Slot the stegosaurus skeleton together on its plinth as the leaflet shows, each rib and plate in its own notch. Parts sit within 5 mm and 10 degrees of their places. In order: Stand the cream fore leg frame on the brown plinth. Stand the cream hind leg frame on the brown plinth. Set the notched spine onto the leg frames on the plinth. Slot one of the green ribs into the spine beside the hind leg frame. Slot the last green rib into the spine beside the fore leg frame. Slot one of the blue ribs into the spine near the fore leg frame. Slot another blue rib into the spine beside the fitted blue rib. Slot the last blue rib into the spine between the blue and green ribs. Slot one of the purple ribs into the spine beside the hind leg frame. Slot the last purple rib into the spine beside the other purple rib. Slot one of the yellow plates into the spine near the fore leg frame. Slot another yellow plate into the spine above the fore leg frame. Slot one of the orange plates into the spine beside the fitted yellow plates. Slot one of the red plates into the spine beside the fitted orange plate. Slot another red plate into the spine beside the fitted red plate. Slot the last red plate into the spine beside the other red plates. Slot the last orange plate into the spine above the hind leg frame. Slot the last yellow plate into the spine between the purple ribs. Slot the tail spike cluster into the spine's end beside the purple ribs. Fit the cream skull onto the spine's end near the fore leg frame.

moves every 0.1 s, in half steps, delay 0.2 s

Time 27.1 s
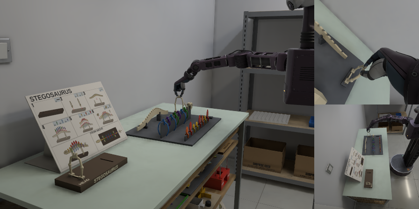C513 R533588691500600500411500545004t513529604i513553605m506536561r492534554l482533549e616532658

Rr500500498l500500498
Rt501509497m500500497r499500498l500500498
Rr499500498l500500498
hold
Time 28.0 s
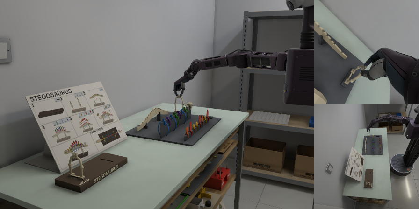C513 R533586691500600500411500545003t513529604i514553605m506536554r492535548l482534544e617531658

R501404475499502498500e509442499
R502402452499508498500
R501412429497512497500
R502430413497514497500
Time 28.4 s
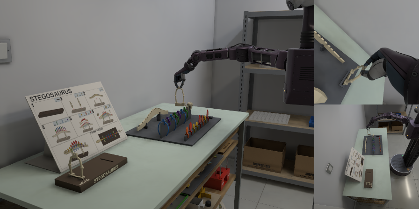C513 R533570687500600499412501547003t513529604i513553605m506537553r492535548l482535543e619521658

R501442402497516497500
R500456396497518495500
R500464391497518495500e487454475
R498476389495518494500e480456469
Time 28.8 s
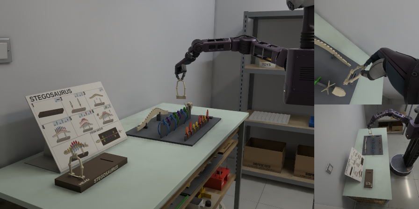C513 R533559672502600498416503555003t513529604i513553605m506537553r492535548l482535543e620513657

R499486393495516496500
R502502413497514497500
R501514442499510498500
R501516469
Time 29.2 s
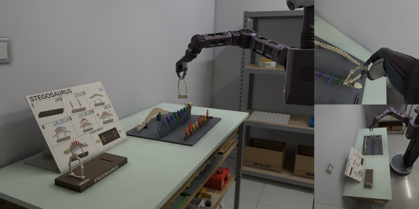C513 R533555651504600495423506564003t513529604i513553605m506537553r492535548l482535543e617505652

R500512487t502508498m500500499r500501499
R501504496498500499500
hold
hold
